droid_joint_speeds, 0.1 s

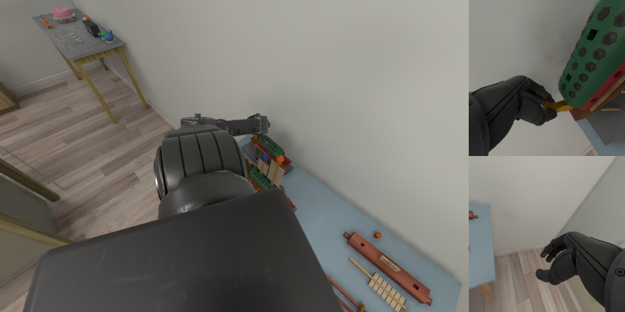R joints 15 104 -63 124 4 -22 117, 362 -418 251, 9 24 -97, 94 -35 0, 22, tips 13 22 104, 20 57 106, 5 57 105, -8 33 56, -18 33 50. L joints -5 55 -6 64 9 -37 27, 376 692 121, -22 51 -83, -92 -39 0, 8, tips 14 -28 104, 20 -48 106, 6 -49 105, -9 -36 47, -18 -35 43. Torso joints 926. Base. Head 73 52. Camera 73 72 789, 18 59 -79, 96 -29 0

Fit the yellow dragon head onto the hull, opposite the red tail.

[0.00, 0.00, 0.00, 0.00, 0.00, 0.00, 0.00, 0.73, 0.000, 0.000, 0.000, 0.000, 0.000, 0.000, 0.000, 0.000, 0.000, 0.000, 0.000, 0.000, 0.000, 0.000, 0.000, 0.00, -0.02, 0.00, -0.01, -0.03, 0.01, 0.01, 1.00, 0.000, 0.000, 0.000, 0.000, 0.000, 0.000, 0.000, 0.000, 0.000, 0.000, 0.000, 0.000, 0.000, 0.000, 0.000, 0.000, 0.000, 0.000, 0.00, 0.00, 0.00]
